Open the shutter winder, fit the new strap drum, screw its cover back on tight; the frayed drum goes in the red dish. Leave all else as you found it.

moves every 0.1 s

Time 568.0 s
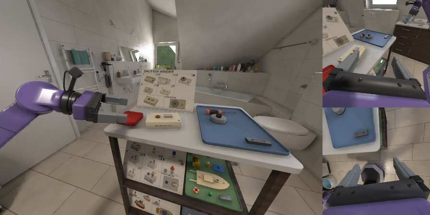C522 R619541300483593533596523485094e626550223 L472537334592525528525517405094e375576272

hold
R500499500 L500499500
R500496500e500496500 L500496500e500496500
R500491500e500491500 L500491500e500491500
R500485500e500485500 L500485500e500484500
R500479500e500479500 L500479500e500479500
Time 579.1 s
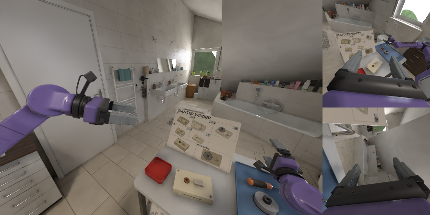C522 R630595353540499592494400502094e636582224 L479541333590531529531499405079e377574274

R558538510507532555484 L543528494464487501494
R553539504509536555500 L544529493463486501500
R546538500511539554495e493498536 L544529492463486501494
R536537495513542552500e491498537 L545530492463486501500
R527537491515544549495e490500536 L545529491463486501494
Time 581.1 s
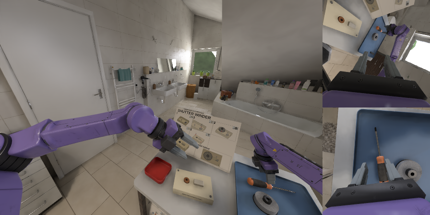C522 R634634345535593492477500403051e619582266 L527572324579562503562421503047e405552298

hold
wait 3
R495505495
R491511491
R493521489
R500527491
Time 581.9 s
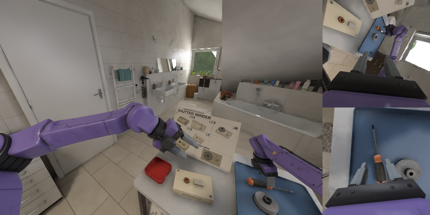C522 R632637343535593492478500403051e621583264 L527572324579562503562421503047e405553298

R505528494
R507524497
R505515498
hold
hold
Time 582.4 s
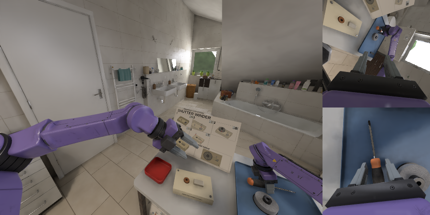C522 R634646342535593492477500403051e621587263 L527572324579562503562421503047e405553298

hold
R500500500501500500460
R500500500500500500460
R500500500500501500460
R500500500500500500490
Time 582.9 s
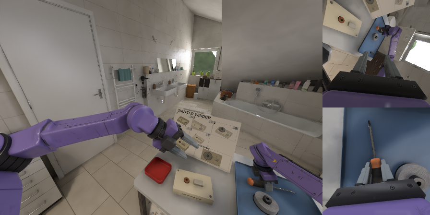C522 R634646342535593492477500403029e622587263 L527572324579562503562421503047e405553298

R500500500500500500490
R500500500500500500490
hold
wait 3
R500489500
R498476500
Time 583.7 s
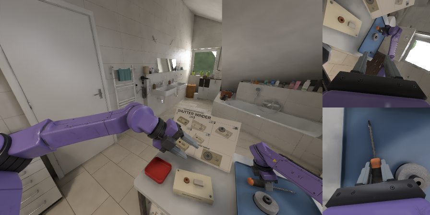C522 R634645342535593492477500403029e621587263 L527572324579562503562421503047e405552298

R490460498501499502500
R478452496501498504500
R460452493501496508500
R445457490500495511500e503486493
R434462488500494513500
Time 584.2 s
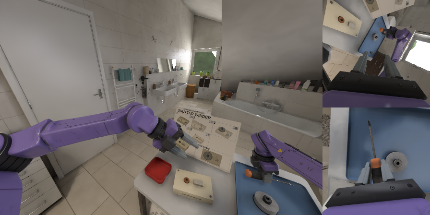C522 R621627340527596495481500402029e623580260 L527572324579562503562421503047e405553298

R430464488501494514500
R428464488501494515500
R428464487501494515500
R428464487501494515500
R428464487501494515500
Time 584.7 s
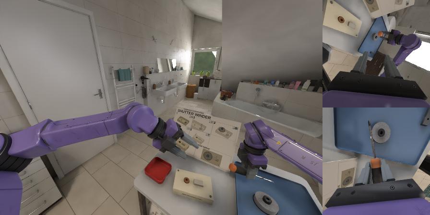C522 R593613334508600498490499401029e622576260 L527572324579562503562421503047e405553298

R428463487501494515500
R428463487501494515500
R427463487501493515500
R428464487501493514500
R431465487501494514500
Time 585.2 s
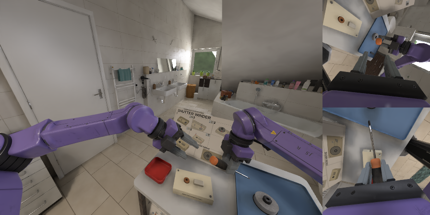C522 R564598329489599499499499400029e618574266 L527572324579562503562421503047e405553298

R436467488501495513500
R448473490501496511500e483505519
R462480493500496508500e486504515
R478489496e491503509
R490495498500499503500
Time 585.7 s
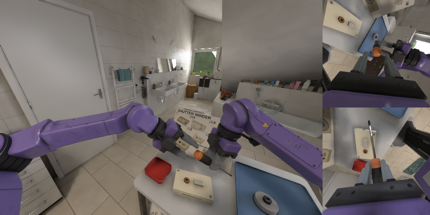C522 R547589325477597499505500400029e612574272 L527572324579562503562421503047e405552298

hold
hold
hold
hold
L506504500
L513509500501501501500
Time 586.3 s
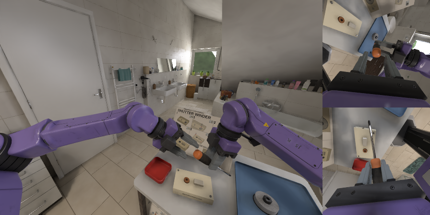C522 R546589325476597499504500400029e612574272 L527572324579562503561421503047e405552298

L522516500
L526520500
L528522500
L527522501
L523518500
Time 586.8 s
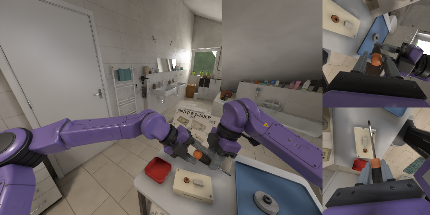C522 R546589325476597499504500400029e611574272 L537579325578562503562422502047e413551302

L518515500
L511509500
L506504500
hold
hold
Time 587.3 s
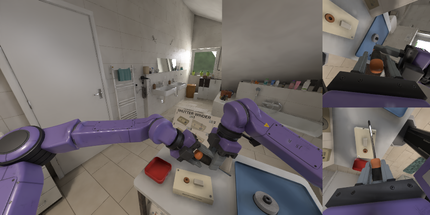C522 R547589325476597499505501400029e612575272 L541583325578562503562422502047e416552304

L502502499500500501460
L502502499500500501460
L501501500500499501468
hold
L501501499500500500500
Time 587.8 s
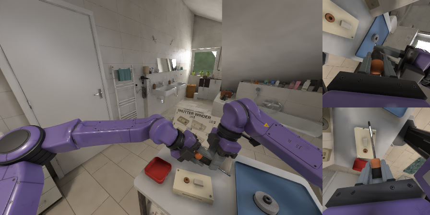C522 R547589325476597500504501400029e612575272 L542583325578562503562422502029e417551304

hold
hold
hold
R498498500500500500527
hold
hold
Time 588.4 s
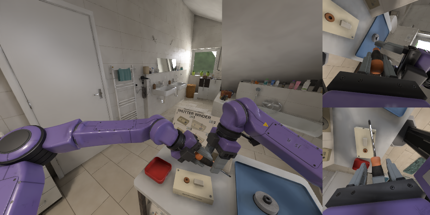C522 R546589325476597500504501400056e611574273 L542583325578562503562422502029e417551305

R500500500
R501497500
R503490500
R505482500 L499498501505504502500
R506475500 L497498504513511505500
R506474499 L495497508524522510500
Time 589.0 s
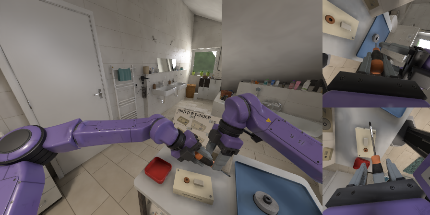C522 R547584325476597499504500400056e611571272 L542583325577564503564423496029e418551305

R505477499 L494497513534533515500
R504484500 L493498517539542520500
R502491500 L492498521540548524500
R501500499501497498500 L492500524537552526500
R499510496503494495500 L491502526534554528500
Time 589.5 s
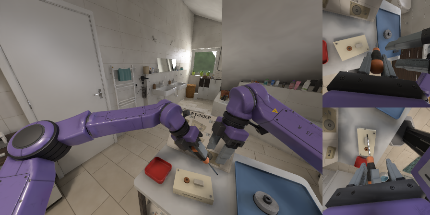C522 R549578325477597500505501400056e610567271 L539582332557582501558460429029e428548306

R497522493506488489500 L491505528529557528500
R496534489510482483500 L491509529525559528500
R494543487513476477497 L490512530520561527500
R493549487515473474500 L489515531516563526500
R491552491516471472491 L487518530512565523500
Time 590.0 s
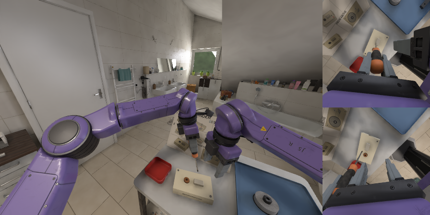C522 R547591322499599510531510405053e611567270 L535586344521598499489501401029e449544305

R489554497516471472500 L484520530509567520500
R486556505516471472483 L480521528506567515500
R483557513516471472500 L476520526504568509500
R480556521516472473482 L476517521502561504500
R478555526515473474500 L480512515501550501500
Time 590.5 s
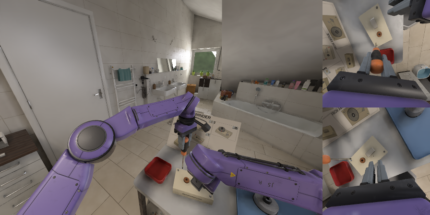C522 R542614324527589538569509429008e606568275 L527594354500600500413500450029e459547306

R480552528513476478492 L486508509500534500500
R487548525510482483500 L494504504500519500500
R494541520507488490500 L498501502
R500532514504494495500
R502521509
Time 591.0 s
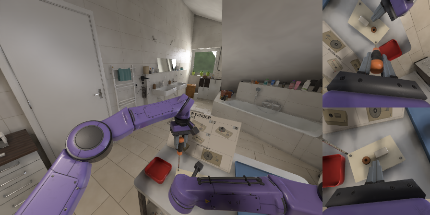C522 R537633333534575557586499449000e597572282 L524596357500600500402500478029e457548307

R502511505
hold
hold
hold
R500500500
R500503500
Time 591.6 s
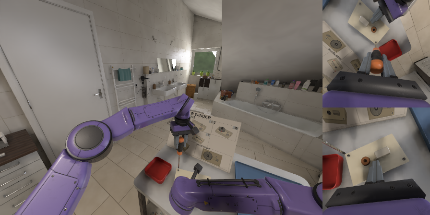C522 R537636334534574557586500449000e597574283 L524596357500600500402500478029e457548307

R500505500
R500507500
R500506500
hold
R500507500
hold
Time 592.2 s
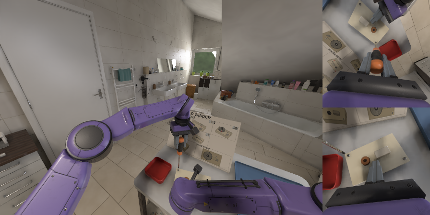C522 R537637335535574558586500449000e597575283 L524596357500600500402500478029e457548307

hold
L500503502500508500500
R500509500 L500506503500516500500
R500510500 L500510503500524500500
L500512502500524500500e498501502
L500513502500518500500
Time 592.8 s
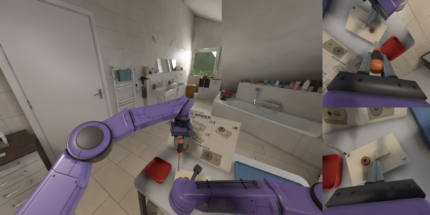C522 R537637335535573559586500449000e597575284 L524598358500600500400500499029e456549308

L499512502500506500500
L499508501500479500500
L500505500500453500500
L499505501499432500500
L500505501499424500500
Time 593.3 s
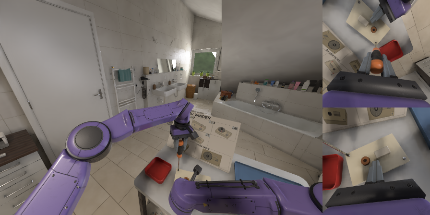C522 R537637336535573559586500449000e597575284 L524601357500600501405500468029e455550309

L500505501499421500500
L500505501499421500500
L501505502499421500500
L501504502499421500500
L501504501500421500500e502496497
